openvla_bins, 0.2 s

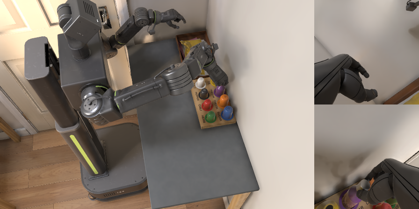R 295 -103 1442, 23 40 89, 64 63 -45, 8, tips 15 25 104, 13 55 105, 5 38 52, -8 36 47, -18 35 42. L 115 -392 1541, 65 30 70, -74 47 49, 17, tips 12 -19 105, 13 -61 106, 5 -36 62, -8 -34 55, -18 -33 50. Base. Camera 1311, -6 -52 -85

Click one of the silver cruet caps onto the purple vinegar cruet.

128 128 129 128 128 128 0 128 128 128 128 128 128 128 128 128 128 128 128 128 128 128 128 128 128 128 128 128 55 128 128 128 128 128 128 128 128 128 128 128 128 128 128 128 128 128 128
